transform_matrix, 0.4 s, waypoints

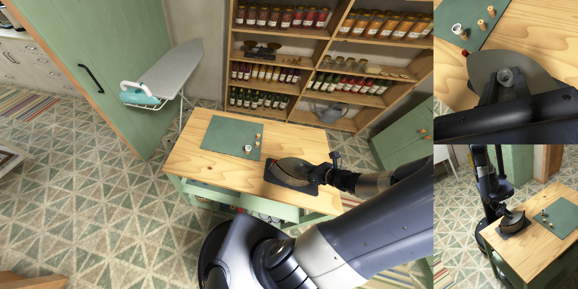R 472 0 915, 42 60 -68, 82 -57 0, 25. Base. Camera 5 189 1524, 51 29 -81, 49 -87 0
matrix: 0.387 0.822 0.417 0.472 0.560 -0.569 0.603 0.000 0.733 0.000 -0.680 0.915; gripper: 0.025
base: 0.000 0.000 0.000

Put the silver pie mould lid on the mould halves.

matrix: 0.387 0.823 0.417 0.471 0.559 -0.569 0.604 0.000 0.734 -0.001 -0.680 0.906; gripper: 0.000
